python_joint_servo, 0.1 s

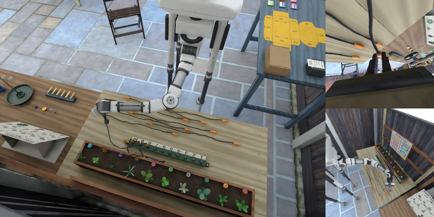R joints 0 73 78 74 -94 -68 -123, 687 -491 88, -20 -57 -79, 84 -53 16, 12. Torso joints 653. Base. Camera 1146 114 1151, -48 -16 -86, -29 96 -2
arm.servo_j([0.000, 1.273, 1.355, 1.298, -1.642, -1.182, -2.141])
arm.gripper.move(0.012)
torso.move(0.653)
base.move(0.000, 0.000, 0.000)

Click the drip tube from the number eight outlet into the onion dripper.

arm.servo_j([0.000, 1.341, 1.368, 1.322, -1.610, -1.248, -2.079])
arm.gripper.move(0.000)
